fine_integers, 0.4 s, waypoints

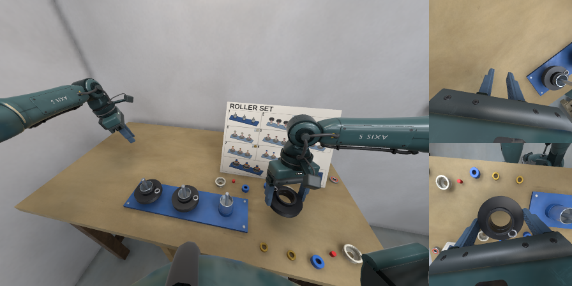R 307 -250 112, -21 1 -98, 4 100 0, 90. L 644 252 146, 9 -26 -96, -94 -33 0, 28. Base. Camera 115 -14 491, 78 -12 -61, -16 -99 0
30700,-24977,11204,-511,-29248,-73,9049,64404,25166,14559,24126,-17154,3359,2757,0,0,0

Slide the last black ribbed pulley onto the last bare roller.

31779,-21501,12870,-7086,-28455,-779,8058,64414,25154,14606,24126,-17154,3371,2757,-26,-9,-1
